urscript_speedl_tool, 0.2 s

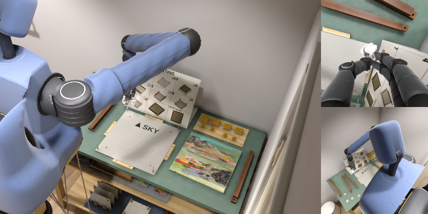R -110 1434 1567, 0 100 1, 23 -1 97, 0, tips 0 -10 177, 15 4 179, -15 5 179. Base. Camera 1571, 3 70 72, 100 -5 0

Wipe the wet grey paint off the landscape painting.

speedl(in_tool([-0.248, -0.127, 0.000, -0.01, -0.01, 0.16]), a=5)
rq_move(255)
set_thumb([0.000, 0.000, 0.000])
set_index([0.000, 0.000, 0.000])
set_middle([0.000, 0.000, 0.000])
set_base([0.000, 0.000, 0.00])
